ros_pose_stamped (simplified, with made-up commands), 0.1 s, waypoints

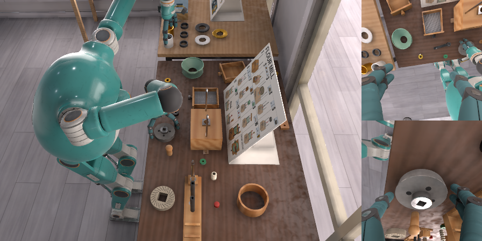R 320 5 22, 16 -31 -94, 88 47 0, 115, tips 0 -66 145, 12 65 147, -12 65 147. L 348 321 346, 1 0 -100, -21 -98 0, 115, tips 0 67 146, 12 -65 147, -12 -65 147. Base. Camera 469 -874 1221, -5 62 -79, 100 3 -3
right_pose: {position: {x: 0.3197, y: 0.0049, z: 0.0218}, orientation: {x: 0.505, y: 0.845, z: -0.094, w: 0.152}}
right_gripper: {position: 0.1146}
right_thumb: {thumb_x: 0.0000, thumb_y: -0.0663, thumb_z: 0.1454}
right_index: {index_x: 0.0115, index_y: 0.0654, index_z: 0.1470}
right_middle: {middle_x: -0.0115, middle_y: 0.0654, middle_z: 0.1470}
left_pose: {position: {x: 0.3479, y: 0.3213, z: 0.3460}, orientation: {x: 0.994, y: -0.105, z: 0.003, w: 0.001}}
left_gripper: {position: 0.1147}
left_thumb: {thumb_x: 0.0000, thumb_y: 0.0665, thumb_z: 0.1458}
left_index: {index_x: 0.0115, index_y: -0.0653, index_z: 0.1465}
left_middle: {middle_x: -0.0115, middle_y: -0.0653, middle_z: 0.1465}
base: {forward: 0.0000, left: 0.0000, turn_left: 0.000}

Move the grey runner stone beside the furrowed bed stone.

right_pose: {position: {x: 0.3204, y: 0.0042, z: 0.0201}, orientation: {x: 0.509, y: 0.842, z: -0.090, w: 0.153}}
right_gripper: {position: 0.1113}
right_thumb: {thumb_x: 0.0000, thumb_y: -0.0614, thumb_z: 0.1454}
right_index: {index_x: 0.0115, index_y: 0.0617, index_z: 0.1469}
right_middle: {middle_x: -0.0115, middle_y: 0.0621, middle_z: 0.1469}
left_pose: {position: {x: 0.3480, y: 0.3212, z: 0.3457}, orientation: {x: 0.995, y: -0.102, z: -0.001, w: 0.002}}
left_gripper: {position: 0.1149}
left_thumb: {thumb_x: 0.0000, thumb_y: 0.0664, thumb_z: 0.1462}
left_index: {index_x: 0.0115, index_y: -0.0658, index_z: 0.1469}
left_middle: {middle_x: -0.0115, middle_y: -0.0658, middle_z: 0.1469}
base: {forward: 0.0002, left: -0.0002, turn_left: 0.000}
